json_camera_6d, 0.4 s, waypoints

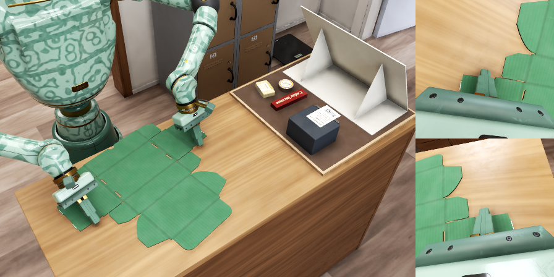R -313 222 1220, 50 84 19, -70 52 -49, 0. L -28 9 1421, 24 83 51, -71 51 -49, 0. Base. Camera 1052, 0 -69 -72
{"right": {"position": [-0.313, 0.222, 1.220], "rotation": [0.509, -0.112, -0.853, -0.699, 0.524, -0.486], "gripper": 0.000}, "left": {"position": [-0.028, 0.009, 1.421], "rotation": [0.665, 0.241, -0.707, -0.707, 0.510, -0.490], "gripper": 0.000}, "base": [0.000, 0.000, 0.000]}

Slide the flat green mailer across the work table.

{"right": {"position": [-0.361, 0.194, 1.260], "rotation": [0.473, -0.050, -0.880, -0.765, 0.473, -0.438], "gripper": 0.000}, "left": {"position": [-0.047, -0.004, 1.434], "rotation": [0.602, 0.283, -0.746, -0.767, 0.462, -0.444], "gripper": 0.000}, "base": [0.000, 0.000, 0.000]}
